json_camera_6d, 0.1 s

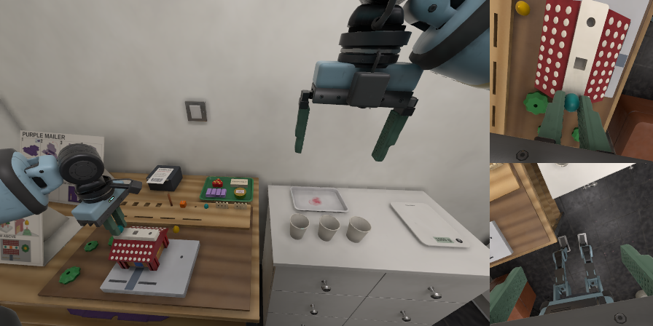R 150 -24 293, 0 84 54, 98 12 -18, 110. L -345 176 497, 0 84 54, -7 54 -84, 17. Base. Camera 580, 0 -84 -54
{"right": {"position": [0.150, -0.024, 0.293], "rotation": [0.213, -0.531, 0.820, 0.977, 0.117, -0.179], "gripper": 0.110}, "left": {"position": [-0.345, 0.176, 0.497], "rotation": [0.998, 0.037, -0.054, -0.066, 0.542, -0.838], "gripper": 0.017}, "base": [0.000, 0.000, 0.000]}

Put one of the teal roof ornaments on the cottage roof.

{"right": {"position": [0.150, -0.024, 0.293], "rotation": [0.213, -0.531, 0.820, 0.977, 0.117, -0.179], "gripper": 0.110}, "left": {"position": [-0.345, 0.182, 0.501], "rotation": [0.998, 0.037, -0.054, -0.066, 0.542, -0.838], "gripper": 0.010}, "base": [0.000, 0.000, 0.000]}
